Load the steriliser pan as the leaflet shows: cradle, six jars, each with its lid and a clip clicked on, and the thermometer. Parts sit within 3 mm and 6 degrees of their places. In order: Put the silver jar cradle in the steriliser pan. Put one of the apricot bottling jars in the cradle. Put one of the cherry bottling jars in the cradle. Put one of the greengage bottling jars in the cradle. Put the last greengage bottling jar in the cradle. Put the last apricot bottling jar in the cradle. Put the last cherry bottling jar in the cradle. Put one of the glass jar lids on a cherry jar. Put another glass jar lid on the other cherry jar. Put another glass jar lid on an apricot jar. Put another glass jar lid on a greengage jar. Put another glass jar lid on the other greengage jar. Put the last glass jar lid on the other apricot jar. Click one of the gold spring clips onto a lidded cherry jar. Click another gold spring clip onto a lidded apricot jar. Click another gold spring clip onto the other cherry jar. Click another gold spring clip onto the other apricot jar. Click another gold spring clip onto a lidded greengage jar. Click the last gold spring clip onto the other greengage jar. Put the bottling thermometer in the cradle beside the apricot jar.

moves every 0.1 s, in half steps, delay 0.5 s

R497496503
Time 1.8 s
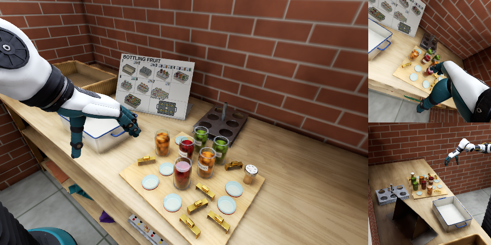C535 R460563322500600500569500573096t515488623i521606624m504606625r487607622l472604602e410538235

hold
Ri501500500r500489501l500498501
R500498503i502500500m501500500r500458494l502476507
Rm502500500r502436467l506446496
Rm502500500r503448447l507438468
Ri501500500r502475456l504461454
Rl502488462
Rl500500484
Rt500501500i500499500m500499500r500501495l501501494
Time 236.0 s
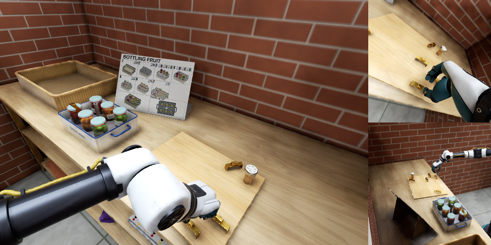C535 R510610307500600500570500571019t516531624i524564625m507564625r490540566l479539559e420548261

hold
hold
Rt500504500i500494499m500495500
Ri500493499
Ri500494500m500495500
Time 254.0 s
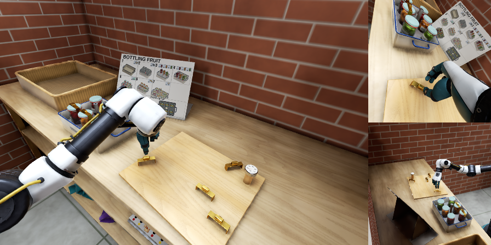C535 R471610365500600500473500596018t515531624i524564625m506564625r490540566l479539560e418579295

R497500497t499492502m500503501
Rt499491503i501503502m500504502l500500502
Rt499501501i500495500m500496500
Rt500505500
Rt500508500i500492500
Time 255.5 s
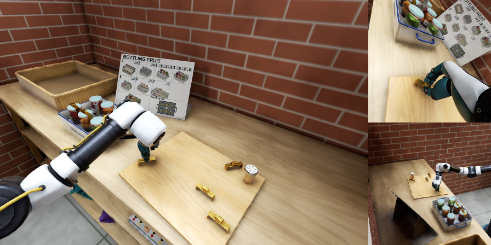C535 R471617365500600500473500596008t515535624i524557626m507558625r490540565l479539558e417581295

hold
R496490499r500501497l500501498
R493478502500502500500
R483462512500506500500
R467448529500510500500r499501499l500501499
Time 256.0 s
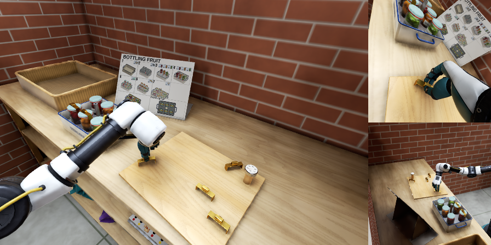C535 R471617365500600500473500596007t514536624i524557626m506558625r490540560l479540554e417581295

R446438548500516500500
R433432563500522500500
R425430572500524500500r500501499l500501499
R425430572500524500500
R424430574500524500500
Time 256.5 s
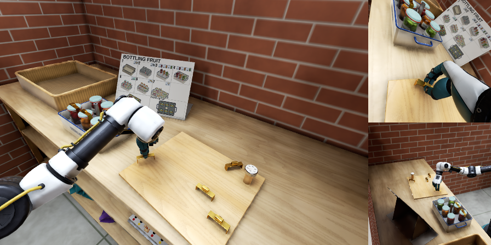C535 R468612368500600500477500597007t514536624i524557626m506558625r490541557l479541552e417582295

R422434575500526500500
R421444576500526500500
R418450579500526500500
R415458582501528499500
R414464584500528497500
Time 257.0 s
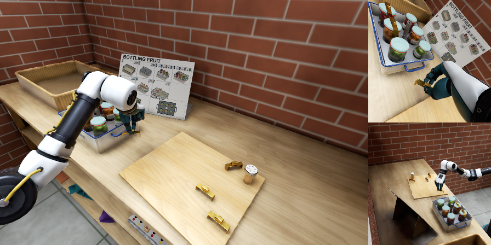C535 R451596385500600500496500600007t514536624i524557626m506558625r490542556l478542551e410585307

R411472584499528499500
R414474584500528500500
R412480585500530500500
R412488585501530499500
R414496584500528497500
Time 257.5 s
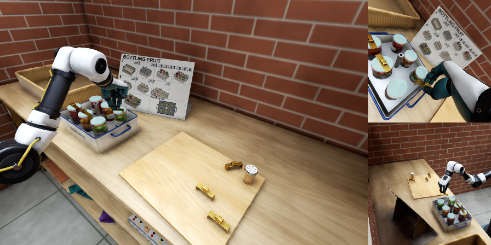C535 R432585406500600500520500598007t514536624i524557626m506558625r490542556l478542551e392584330

R417506581500528497500
R428510569501524499500
R439516558501520499500
R457514542500514500500
R469510526500510500500
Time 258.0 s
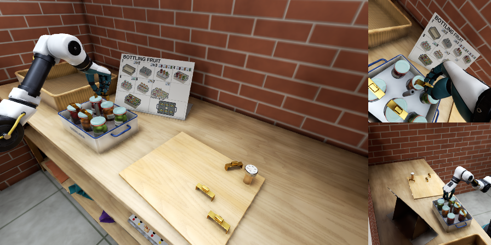C535 R411582427499600500543500590007t514536624i524557626m506558625r490542556l478542551e369576346

R483502512
R492500503
hold
Rt503517495m500491496r500501500
hold
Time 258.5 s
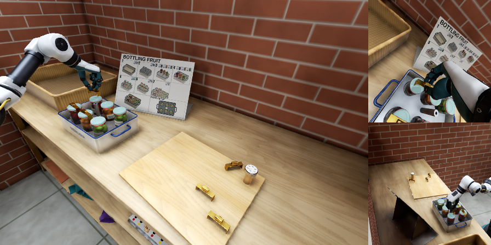C535 R398585441500600499557501582007t514536624i524557626m506558625r490542556l478542551e358567351

hold
hold
R499496499
R500496497t503518493m499492496
hold
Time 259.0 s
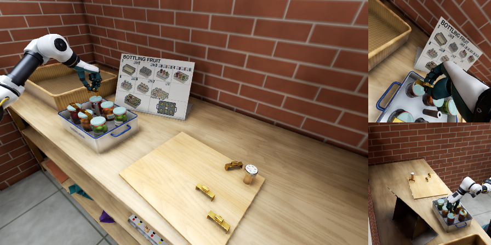C535 R397586442500600500557500582007t515535625i524556626m507558625r490543556l478542551e358567352

hold
hold
R497504500500502500500
R497512500500504500500
R497524500500504500500
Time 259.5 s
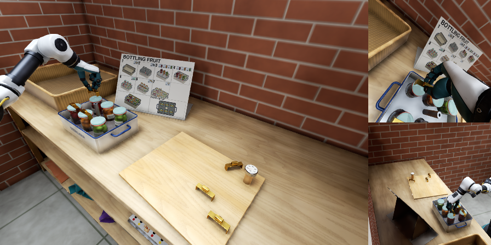C535 R398586441500600500557500582007t515535624i524557626m507558625r490543556l478542551e358567352

R497532500501504499500
R497532500501504499500
R499524499
R499516499
R497514497
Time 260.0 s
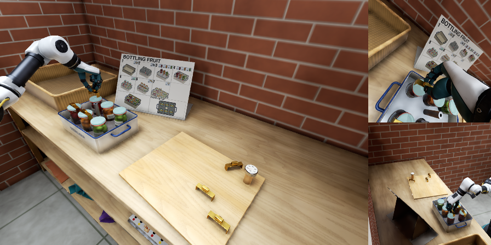C535 R398589442500600500559500581007t515535624i524557626m507558625r490543556l478542551e358568351

hold
R497500497
hold
hold
R497508497t504525490i497486495m499488494
